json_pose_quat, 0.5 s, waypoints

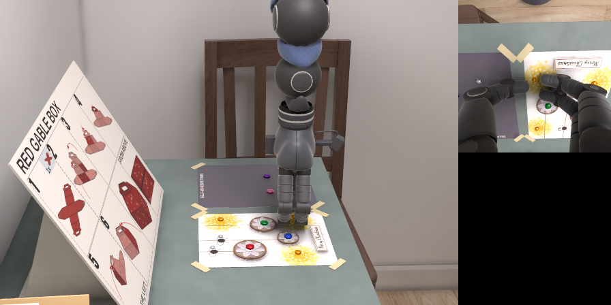R 528 -486 809, 0 0 -100, 71 70 0, 17, tips 0 -21 159, 15 19 160, -15 19 160. Base. Camera 1353 211 1426, -63 -66 -42, -73 69 1
{"arm": {"position": [0.528, -0.486, 0.809], "rotation": [0.001, -0.384, -0.923, -0.001], "gripper": 0.017, "thumb": [0.000, -0.021, 0.159], "index": [0.015, 0.019, 0.160], "middle": [-0.015, 0.019, 0.160]}, "base": [0.000, 0.000, 0.000]}

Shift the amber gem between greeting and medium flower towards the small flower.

{"arm": {"position": [0.529, -0.486, 0.803], "gripper": 0.012, "thumb": [0.000, -0.016, 0.159], "index": [0.015, 0.015, 0.160], "middle": [-0.015, 0.015, 0.160]}}
